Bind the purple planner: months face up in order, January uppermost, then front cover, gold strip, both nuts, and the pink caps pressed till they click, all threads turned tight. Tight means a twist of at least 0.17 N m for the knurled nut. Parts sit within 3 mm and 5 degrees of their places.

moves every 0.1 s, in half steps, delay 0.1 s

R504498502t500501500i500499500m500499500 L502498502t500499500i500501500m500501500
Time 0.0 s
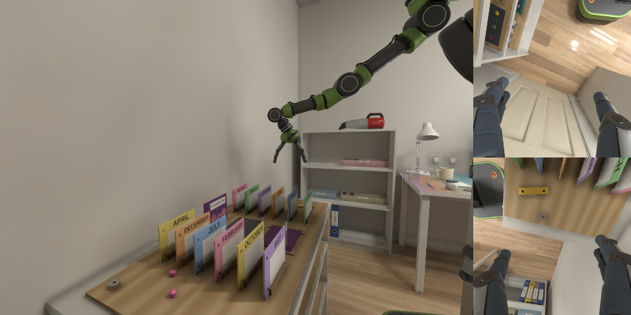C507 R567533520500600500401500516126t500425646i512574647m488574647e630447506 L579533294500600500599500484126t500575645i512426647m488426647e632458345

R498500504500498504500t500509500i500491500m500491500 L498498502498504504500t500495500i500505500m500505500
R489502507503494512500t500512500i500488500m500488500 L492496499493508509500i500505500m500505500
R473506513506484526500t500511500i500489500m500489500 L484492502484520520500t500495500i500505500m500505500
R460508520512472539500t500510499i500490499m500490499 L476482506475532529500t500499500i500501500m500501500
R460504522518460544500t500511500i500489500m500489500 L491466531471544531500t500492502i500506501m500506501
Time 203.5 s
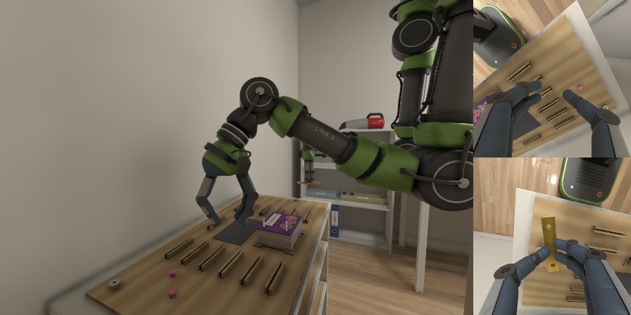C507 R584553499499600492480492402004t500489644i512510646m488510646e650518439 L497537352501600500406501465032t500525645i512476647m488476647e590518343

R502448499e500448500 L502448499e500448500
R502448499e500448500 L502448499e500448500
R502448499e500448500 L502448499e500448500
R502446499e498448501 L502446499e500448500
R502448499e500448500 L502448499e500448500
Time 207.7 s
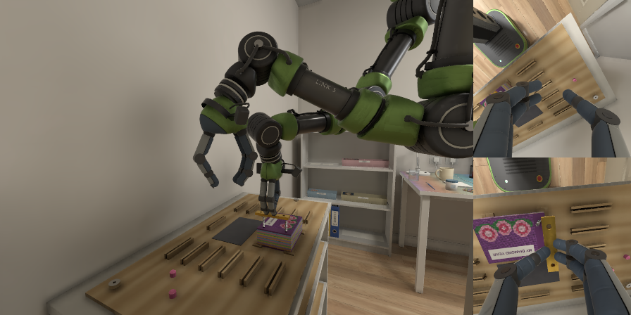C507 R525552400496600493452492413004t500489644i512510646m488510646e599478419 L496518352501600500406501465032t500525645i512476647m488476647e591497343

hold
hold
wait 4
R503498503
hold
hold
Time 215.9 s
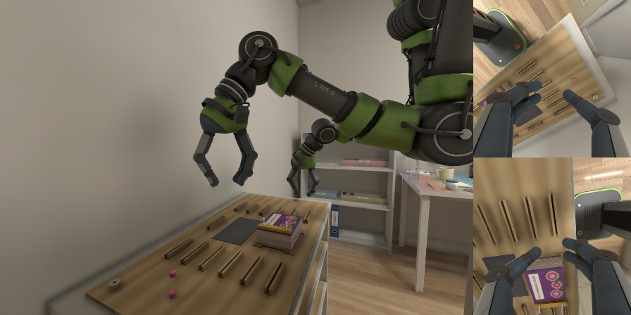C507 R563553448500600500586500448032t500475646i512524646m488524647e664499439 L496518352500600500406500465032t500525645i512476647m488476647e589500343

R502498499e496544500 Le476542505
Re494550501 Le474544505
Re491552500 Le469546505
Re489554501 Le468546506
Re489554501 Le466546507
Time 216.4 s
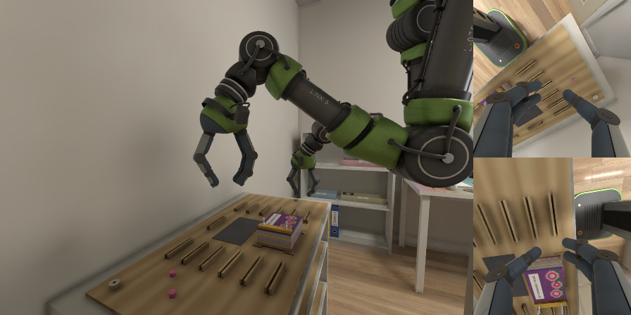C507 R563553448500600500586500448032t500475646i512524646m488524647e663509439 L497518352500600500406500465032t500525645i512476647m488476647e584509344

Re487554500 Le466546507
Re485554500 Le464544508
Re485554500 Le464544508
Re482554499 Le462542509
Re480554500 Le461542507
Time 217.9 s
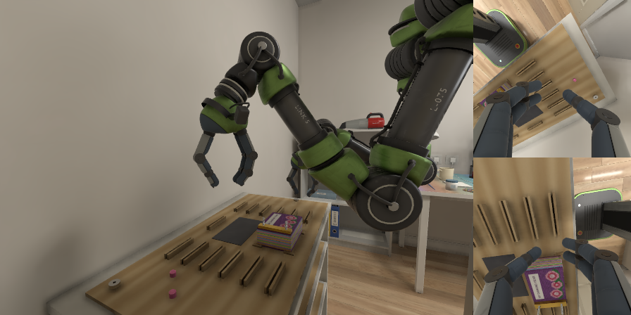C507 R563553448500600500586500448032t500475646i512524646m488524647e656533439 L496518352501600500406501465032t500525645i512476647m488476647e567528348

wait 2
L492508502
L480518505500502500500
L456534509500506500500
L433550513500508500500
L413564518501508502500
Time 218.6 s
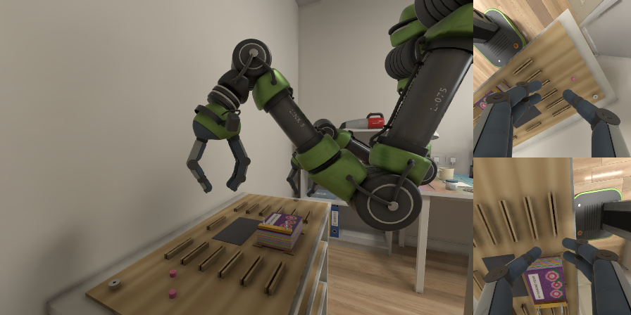C507 R563553448500600500586500448032t500475646i512524646m488524647e656533439 L492522353501600500406501467032t500525645i512476647m488476647e567528348

L405572519501510502500
L402574521501510502500
L402574521501510502500
L402574521499510503500
L400574522499510503500
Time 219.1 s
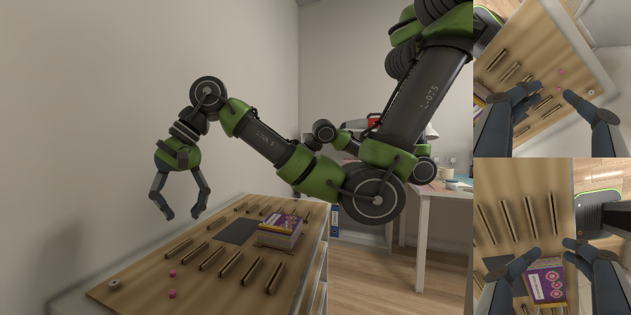C507 R562554448500600500586500448032t500475646i512524646m488524647e656533439 L471537357501600500404501473032t500525645i512476647m488476647e561525348

L400574522501510502500
L400574522501510502500
L399574520502510504500
L399574520502510504500
L402574521502510504500
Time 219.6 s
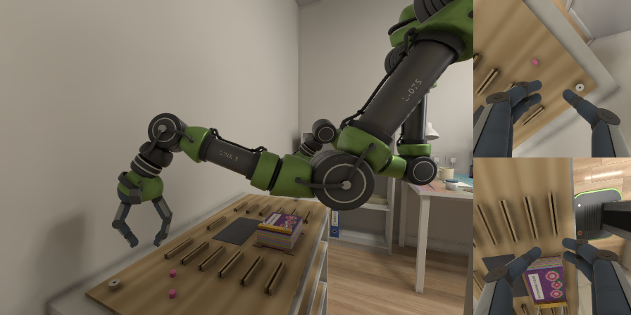C507 R562554448500600500586500448032t500475646i512524646m488524647e656533439 L448554361501600500402501481032t500525645i512476647m488476647e549519350

L404570520499510503500
L413562518499510503500
L428552515499508503500
L452534511
L475518507
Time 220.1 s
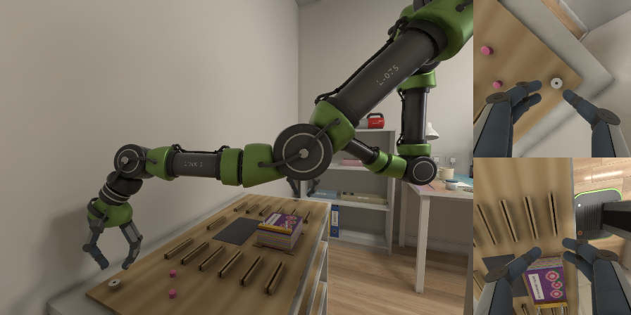C507 R562554448500600500586500448032t500475646i512524646m488524647e656533439 L429568365501600500401501487032t500525645i512476647m488476647e533506353

L491504504
L499500503501502502500
hold
hold
hold
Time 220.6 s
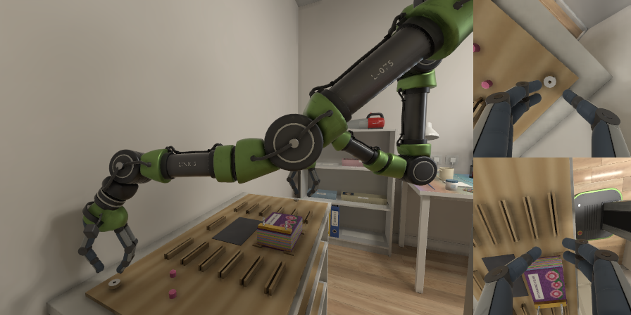C507 R563554448500600500586500448032t500475646i512524646m488524647e656533439 L427570366500600500401500489032t500525645i512476647m488476647e529502353

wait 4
L504496500
hold
hold
hold
L504506500
L506518499
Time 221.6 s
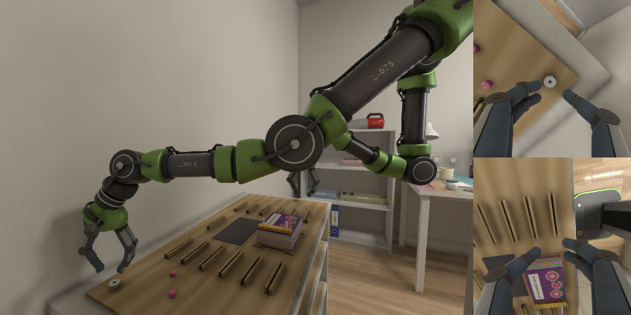C507 R562554448500600500586500448032t500475646i512524646m488524647e656533439 L427570366500600500401500489032t500525645i512476647m488476647e529502353

L508534498
L510544498
L508542498
L506532499t500496500i500504500m500505500
L504520500t500490500i500505500m500506500
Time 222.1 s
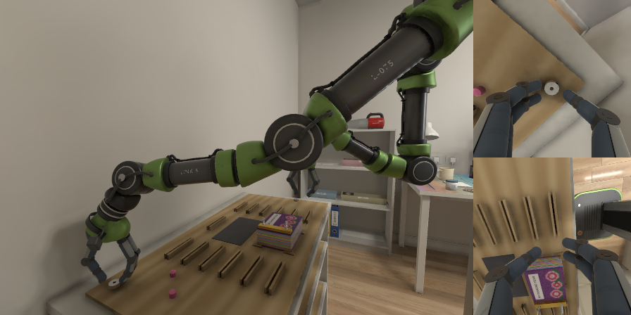C507 R562554448500600500586500448032t500475646i512524646m488524647e656533439 L428577365500600500401500489032t500525645i512476647m488476647e529501353

L504510500t500495500i500505500
L504504500t500495500i500505500m500506500
Lt500497500i500505500
L502504499500498500500t500497499i500502499m500503499
Lt500492497i500506498m500507498
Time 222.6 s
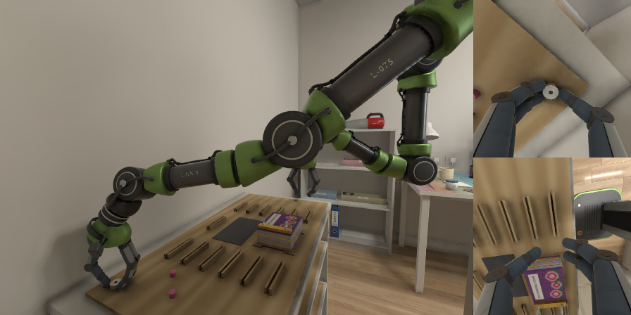C507 R563553448500600500586500448032t500475646i512524646m488524647e656533439 L428579365500600500401500489020t500518646i512482647m488480647e528500353

Lt500487494i500510496m500512495
L503502501t500487495i500511496m500514496
L503490501i500513496
L505474502
L526456513m500510497
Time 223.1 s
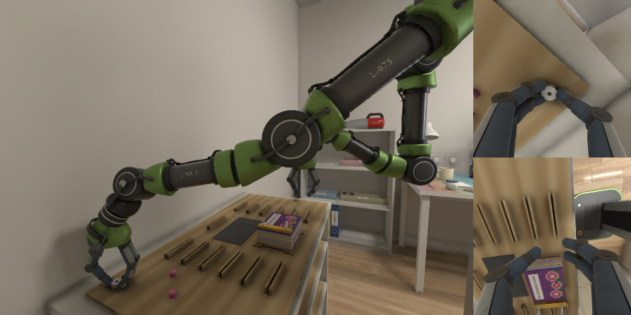C507 R563554448500600500586500448032t500475646i512524646m488524647e656533439 L428579366501600500401501488014t500514644i512483646m488484646e528500354

L554446526i500511496
L585450542
L605460551
L614468556
L614472558
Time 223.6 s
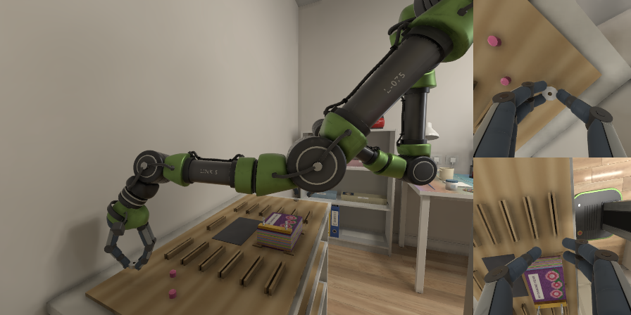C507 R563553448500600500586500448032t500475646i512524646m488524647e656533439 L440570371500600500401500488014t500515644i512484646m488484646e542513354

L615472559
L617472559
L617472559
L617472559
L615474559
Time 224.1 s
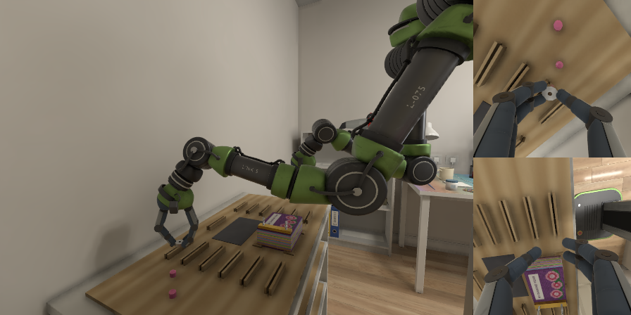C507 R562554448500600500586500448032t500475646i512524646m488524647e656533439 L464564384499600500401500488014t500515644i512484646m488484646e562525356

L615474559
L614474558
L614472558
L614472558
L614472558
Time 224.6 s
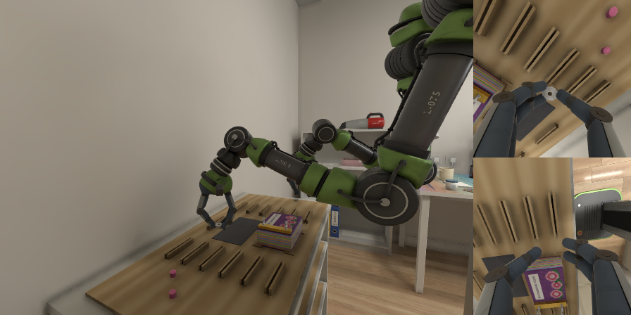C507 R563554448500600500586500448032t500475646i512524646m488524647e656533439 L489559396500600500401500488014t500515644i512484646m488484646e577530355

L614474558
L612474557
L600476551
L583480541
L554490526
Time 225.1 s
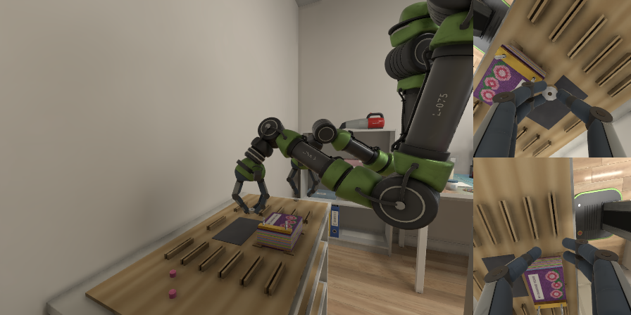C507 R563554448500600500586500448032t500475646i512524646m488524647e656533439 L513553409500600500401500488014t500515644i512484646m488484646e586532354

L528500513
hold
hold
hold
hold
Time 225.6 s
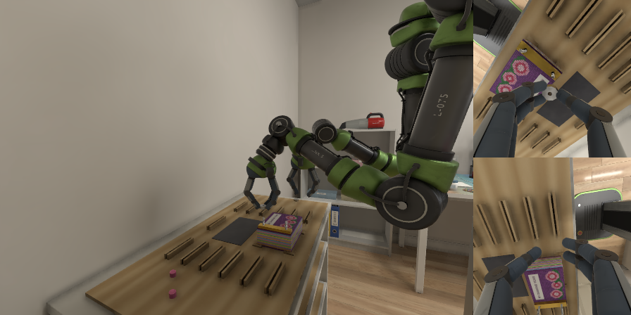C507 R563554448500600500586500448032t500475646i512524646m488524647e656533439 L520553412500600500401500488014t500515644i512484646m488484646e588532354

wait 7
L501500497
hold
hold
L502500499
hold
hold
hold
hold
hold
L499504489500500496500
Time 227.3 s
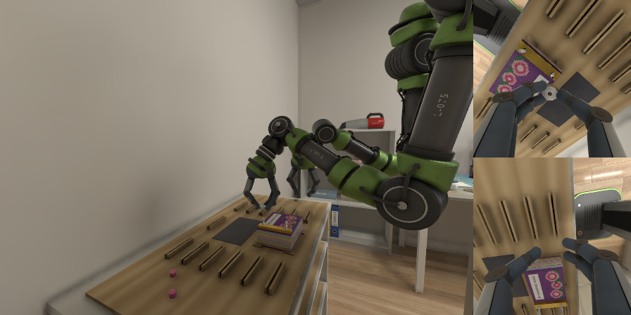C507 R563554448500600500586500448032t500475646i512524646m488524647e656533439 L519553412500600500401500488014t500515644i512484646m488484646e588532354

L500510480499500494500
L501518478500500491500
L500522480
L500520487500500496500
L501514493
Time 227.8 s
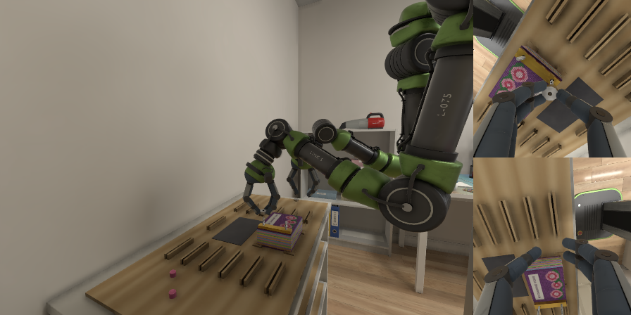C507 R563554448500600500586500448032t500475646i512524646m488524647e656533439 L519556409505600500401505488014t500515644i512484646m488484646e588532353

L501508497
L502508499
L502508499
L502510499
hold
